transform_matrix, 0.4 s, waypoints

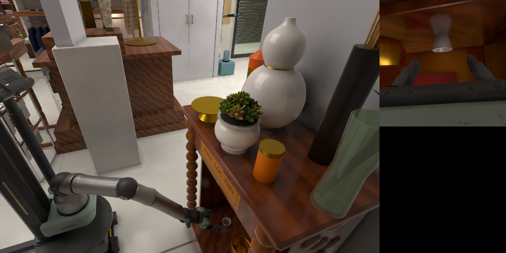R 790 -292 80, 84 -9 -53, 10 99 0, 90. Camera 410 -878 1190, 29 78 -55, 94 -34 0
matrix: -0.526 0.104 0.844 0.790 0.054 0.995 -0.089 -0.292 -0.849 -0.002 -0.529 0.080; gripper: 0.090

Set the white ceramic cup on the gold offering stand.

matrix: -0.526 0.105 0.844 0.837 0.055 0.995 -0.089 -0.296 -0.849 -0.001 -0.529 0.051; gripper: 0.070
